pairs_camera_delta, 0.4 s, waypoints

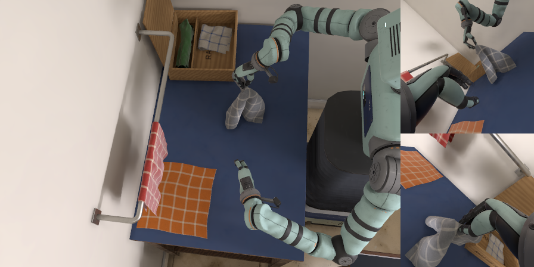R 153 -172 1310, 9 47 88, -99 -7 14, 0, tips 11 31 105, 19 41 105, 3 44 106. L 141 124 1274, -10 -19 98, 31 93 21, 30, tips 13 -18 104, 18 -61 105, 3 -61 105. Base. Camera 1364, -9 -38 -92

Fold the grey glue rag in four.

R: position x=+11 y=-11 z=+23 rotation rx=-1.0 ry=+0.7 rz=-0.2 thumb thumb_x=+4 thumb_y=+16 thumb_z=-6 index index_x=-2 index_y=-10 index_z=-5 middle middle_x=+1 middle_y=-6 middle_z=-3 | L: position x=+0 y=+0 z=+0 thumb thumb_x=+0 thumb_y=+1 thumb_z=+0 index index_x=+0 index_y=-1 index_z=+0
